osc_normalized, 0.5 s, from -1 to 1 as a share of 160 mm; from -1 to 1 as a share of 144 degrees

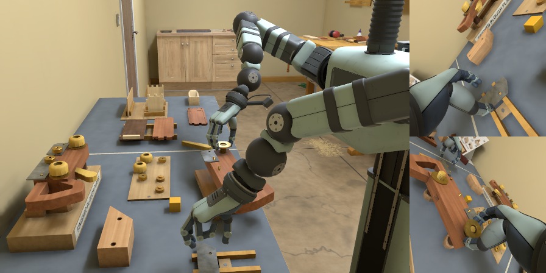R 409 -127 970, 6 12 -99, 92 38 10, 39, tips 13 13 104, 20 65 105, 5 64 105, -8 34 54. L 535 211 924, 0 0 -100, -99 14 0, 50, tips 12 -8 105, 20 -70 106, 6 -71 105, -9 -34 55. Base. Camera 675 746 1357, -22 -90 -37, -97 24 0

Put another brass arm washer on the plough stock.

[0.002, 0.001, -0.017, 0.000, 0.000, 0.000, 0.12, 0.000, 0.007, 0.000, 0.000, 0.000, 0.000, 0.000, -0.006, 0.003, 0.000, 0.000, 0.000, 0.001, 0.003, -0.013, 0.000, 0.000, -0.002, -0.24, 0.000, 0.000, 0.000, 0.000, 0.000, 0.000, 0.000, 0.000, 0.000, 0.000, 0.000, 0.000, 0.000, 0.000, 0.000]
